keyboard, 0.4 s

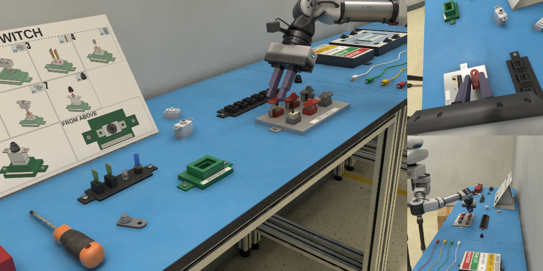R 155 314 948, -41 80 -44, -72 1 69, 19. Base. Camera 379, -2 40 92, 100 6 0

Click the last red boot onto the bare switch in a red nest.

> a2 f3 w2 x10
